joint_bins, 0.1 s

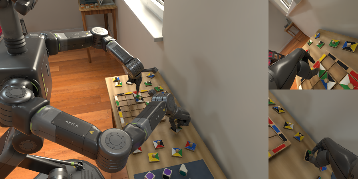R joints 78 36 -84 82 57 -54 37, 618 -147 54, 0 0 -100, 95 30 0, 1, tips 15 35 124, 16 58 125, 6 44 72, -10 40 63, -21 39 57. L joints 87 26 -97 91 59 -109 139, 514 180 61, 0 1 -100, -25 -97 0, 11, tips 15 -29 125, 15 -65 126, 7 -44 68, -10 -42 60, -22 -40 54. Torso joints 255. Base. Camera 275 -806 781, 17 79 -58, 97 -22 -1

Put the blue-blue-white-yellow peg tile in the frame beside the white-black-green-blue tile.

132 129 125 137 136 129 120 0 128 128 128 128 128 128 128 128 128 128 128 128 128 128 128 131 137 124 132 121 142 107 30 128 128 128 128 128 128 128 128 128 128 127 128 128 128 128 128 128 128 128
